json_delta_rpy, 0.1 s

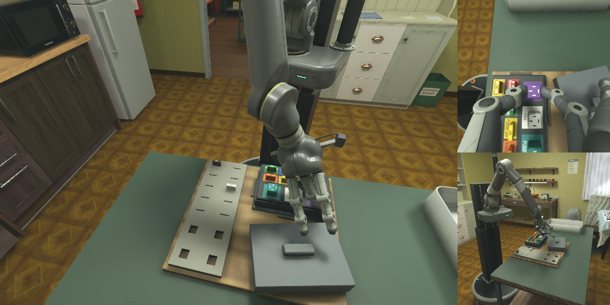R 463 273 108, -17 50 -85, 95 30 -2, 21, tips 0 -23 175, 30 121 159, 0 22 177, -30 122 159. Base. Camera 898 282 580, -61 -41 -68, -54 84 -1

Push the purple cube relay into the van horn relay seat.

{"arm": {"grip": 0.04}}
